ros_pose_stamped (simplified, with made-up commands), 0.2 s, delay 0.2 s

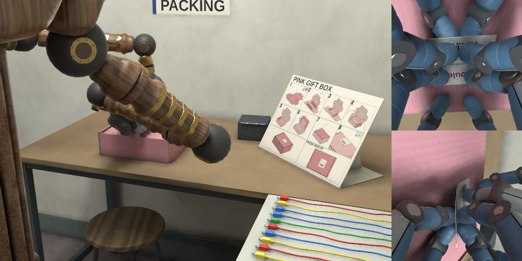R 680 -75 111, 81 -7 -59, 37 -72 59, 6, tips 0 -13 176, 14 -1 176, 0 13 176, -12 0 175. L 748 -78 108, 6 0 -100, -68 73 -4, 35, tips 0 27 179, 27 0 179, 0 -27 179, -28 0 179. Base. Camera -758 -822 626, 89 33 -32, 34 -94 -1
right_pose: {position: {x: 0.6797, y: -0.0746, z: 0.1112}, orientation: {x: 0.832, y: 0.319, z: 0.409, w: 0.196}}
right_gripper: {position: 0.0064}
right_thumb: {thumb_x: 0.0000, thumb_y: -0.0128, thumb_z: 0.1756}
right_index: {index_x: 0.0136, index_y: -0.0009, index_z: 0.1756}
right_middle: {middle_x: 0.0003, middle_y: 0.0132, middle_z: 0.1761}
right_ring: {ring_x: -0.0123, ring_y: -0.0002, ring_z: 0.1754}
left_pose: {position: {x: 0.7480, y: -0.0781, z: 0.1081}, orientation: {x: -0.369, y: 0.929, z: -0.011, w: 0.027}}
left_gripper: {position: 0.0349}
left_thumb: {thumb_x: 0.0000, thumb_y: 0.0274, thumb_z: 0.1787}
left_index: {index_x: 0.0274, index_y: 0.0003, index_z: 0.1787}
left_middle: {middle_x: 0.0001, middle_y: -0.0271, middle_z: 0.1787}
left_ring: {ring_x: -0.0276, ring_y: 0.0000, ring_z: 0.1787}
base: {forward: 0.0000, left: 0.0000, turn_left: 0.000}

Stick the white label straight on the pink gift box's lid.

right_pose: {position: {x: 0.6795, y: -0.0747, z: 0.1111}, orientation: {x: 0.832, y: 0.319, z: 0.409, w: 0.196}}
right_gripper: {position: 0.0110}
right_thumb: {thumb_x: 0.0000, thumb_y: -0.0156, thumb_z: 0.1759}
right_index: {index_x: 0.0139, index_y: -0.0013, index_z: 0.1754}
right_middle: {middle_x: 0.0010, middle_y: 0.0144, middle_z: 0.1762}
right_ring: {ring_x: -0.0147, ring_y: 0.0001, ring_z: 0.1760}
left_pose: {position: {x: 0.7478, y: -0.0779, z: 0.1015}, orientation: {x: -0.369, y: 0.929, z: -0.014, w: 0.029}}
left_gripper: {position: 0.0390}
left_thumb: {thumb_x: 0.0000, thumb_y: 0.0311, thumb_z: 0.1806}
left_index: {index_x: 0.0294, index_y: 0.0012, index_z: 0.1807}
left_middle: {middle_x: 0.0001, middle_y: -0.0275, middle_z: 0.1789}
left_ring: {ring_x: -0.0273, ring_y: 0.0000, ring_z: 0.1789}
base: {forward: -0.0001, left: 0.0000, turn_left: 0.000}
